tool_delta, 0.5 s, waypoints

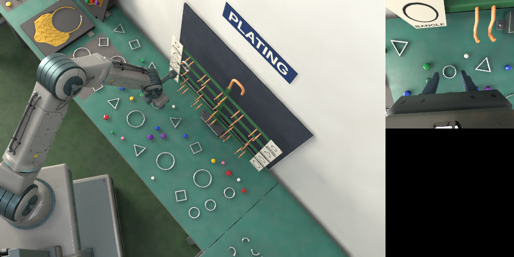R -4 1442 566, 11 99 9, 67 -1 -74, 53. Base. Camera 1485, 9 95 30, 100 -9 0

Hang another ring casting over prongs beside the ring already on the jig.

R496500528500501500500 B500500500
